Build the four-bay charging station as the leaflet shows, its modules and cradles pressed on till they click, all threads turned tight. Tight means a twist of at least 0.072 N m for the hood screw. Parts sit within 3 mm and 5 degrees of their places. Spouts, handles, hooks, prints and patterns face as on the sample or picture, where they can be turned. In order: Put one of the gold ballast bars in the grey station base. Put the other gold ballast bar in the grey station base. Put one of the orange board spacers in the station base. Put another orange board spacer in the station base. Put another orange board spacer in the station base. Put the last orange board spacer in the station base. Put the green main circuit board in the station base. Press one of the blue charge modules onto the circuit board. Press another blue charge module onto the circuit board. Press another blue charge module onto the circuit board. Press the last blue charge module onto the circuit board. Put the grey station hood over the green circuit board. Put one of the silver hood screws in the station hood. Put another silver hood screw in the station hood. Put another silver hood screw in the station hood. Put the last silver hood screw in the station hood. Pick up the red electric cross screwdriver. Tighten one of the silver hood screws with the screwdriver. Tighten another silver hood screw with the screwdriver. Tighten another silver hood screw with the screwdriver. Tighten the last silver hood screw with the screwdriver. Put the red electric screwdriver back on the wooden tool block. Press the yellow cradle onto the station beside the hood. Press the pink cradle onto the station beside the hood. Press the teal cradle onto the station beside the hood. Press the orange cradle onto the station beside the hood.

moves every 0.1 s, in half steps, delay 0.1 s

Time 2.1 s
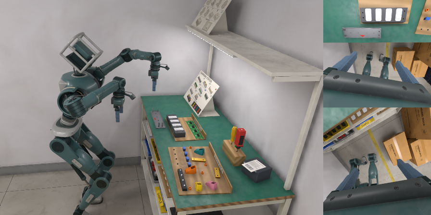C525 R445688610500600501497501400110e403646549 L495672694500600500497500400110e441628746

hold
B503499504
B509497515
B519495529
B528493544
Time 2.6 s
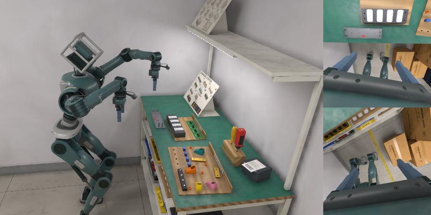C525 R448688611500600501499501400110e406646549 L496672697500600500499500400110e441628747

B537492556
B543491566
B547490573
B549489576
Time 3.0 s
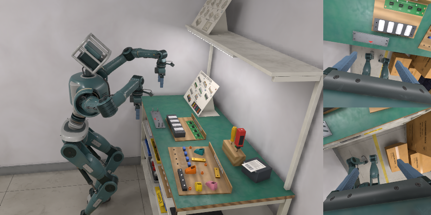C525 R474688623500600501516501401110e439646554 L507672716500600500516500401110e444628755

B549489576
B547490572
B542491566
B536492557
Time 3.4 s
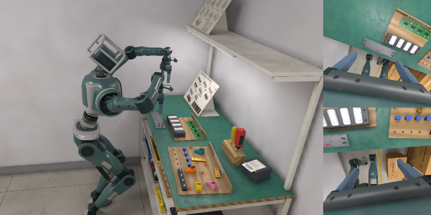C525 R503688644499600500537501407110e484646569 L515672741500600500537500407110e445628766

B529493546
B520495532
B510497516
hold
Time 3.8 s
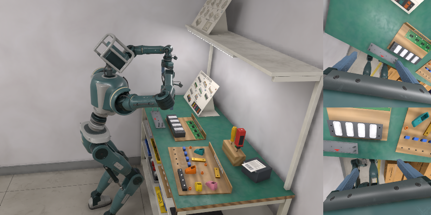C525 R517688658499600500548501412110e511646584 L517672757500600500548500412110e444628773

hold
hold
hold
hold
hold
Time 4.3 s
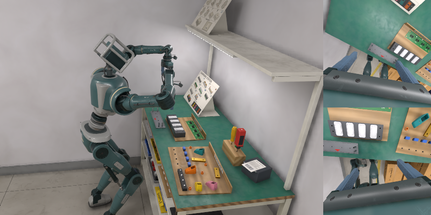C525 R516688658499600500548501412110e512646584 L516672756500600500548500412110e444628773

E497500
E478502
E448505
E416508
E397509
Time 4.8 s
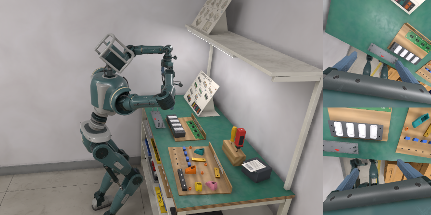C525 R516688658499600500548501412110e512646584 L517672756500600500548500412110e444628773

E400509
E424507
hold
hold
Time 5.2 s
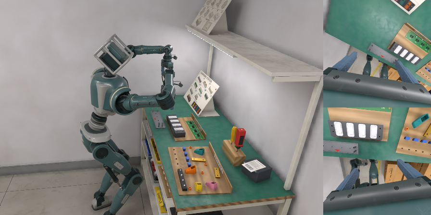C525 R516688658499600500548501412110e512646584 L517672756500600500548500412110e444628773

hold
hold
hold
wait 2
R514514483500502500500 L477510510500496500500
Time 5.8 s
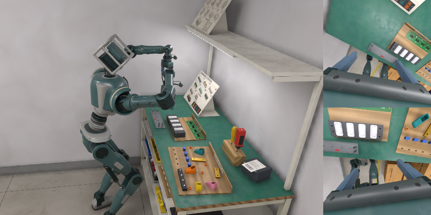C525 R516688658499600500548501412110e512646584 L517672756500600500548500412110e444628773

R529528463500506500460 L452520523500492500500
R543542442500510500460 L429528533500486500500
R550550431500514500460 L417534538500480500500
R557556424500518500460 L408540543500476500500e409508559
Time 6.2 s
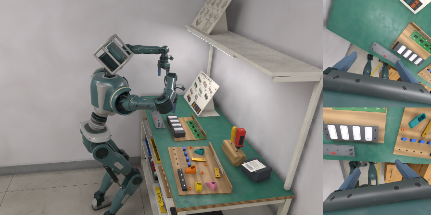C525 R522693652499600501545501411096e509652579 L508675760500600501553500415110e436628781

R561558422500520500460 L402542545500472500500e403512553
R563558420498522500464 L400542548498470500500e400520550
R563558418498522498500 L400542546498470502500
R561560420500522498500 L400542546500470502500
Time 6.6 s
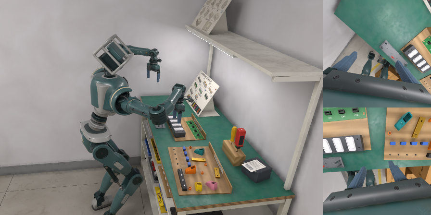C525 R534705636499600501532502405060e502663569 L488684770501600500568500427110e415631793

R561560420500522498500 L400542546500468502500
R563560420500524500500 L400542548500468500500
R563558420498524500500 L400542548500468500500e395560518
R563558420498522500500 L400542546500470502500e396568510
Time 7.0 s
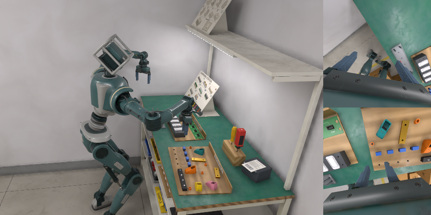C525 R547718619499600501516502401042e496669564 L467693779501600500583500444110e394641800

R563558420500520498500 L402540545500472502500e400582503
R559556426500518498500 L408540545500474502500e407596497
R554552433500516498500 L414536542500478502500
R545548446500512498500 L427530535500484502500
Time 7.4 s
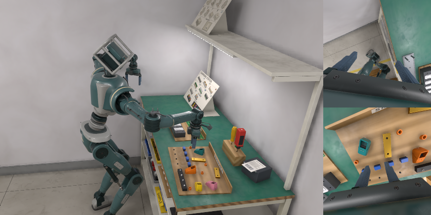C525 R559730602499600501501501400042e496670564 L446701789501600500593499463110e372658801

R534542461500508498500 L441524530500488502500
R522534476 L456518522502492502500
R513526489 L469512515502494500500
R506516495 L485504507
